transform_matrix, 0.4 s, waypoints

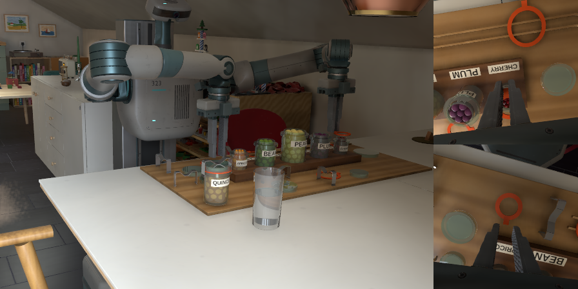R 451 6 804, 0 0 -100, -11 99 0, 24. L 509 427 859, 1 0 -100, -1 100 0, 11. Base. Camera 1633 -708 1171, -83 50 -24, 51 86 3
right matrix: -0.993 -0.115 0.001 0.451 -0.115 0.993 0.000 0.006 -0.001 -0.001 -1.000 0.804; gripper: 0.024
left matrix: -1.000 -0.012 0.014 0.509 -0.012 1.000 0.002 0.427 -0.014 0.001 -1.000 0.859; gripper: 0.011
base: 0.000 0.000 0.000

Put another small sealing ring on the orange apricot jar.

right matrix: -0.993 -0.114 0.001 0.452 -0.114 0.993 0.000 0.006 -0.001 0.000 -1.000 0.777
left matrix: -1.000 -0.011 0.014 0.509 -0.011 1.000 0.002 0.425 -0.014 0.002 -1.000 0.845; gripper: 0.000
base: -0.001 0.000 0.000
